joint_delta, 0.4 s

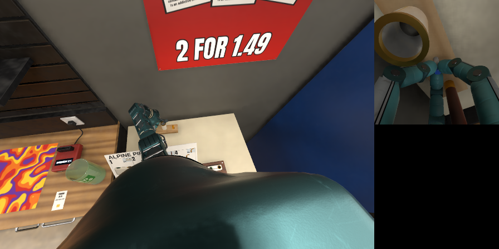R joints -7 37 45 -35 -77 -96, 582 12 55, -3 8 -100, -33 94 9, 3, tips 0 -9 152, 9 5 152, -9 5 152. Torso joints 828. Base. Camera 92 -25 856, 46 -19 -87, -38 -93 0

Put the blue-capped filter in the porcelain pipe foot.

R503490631502387427497t500514492i482489488m518489488 B500500500
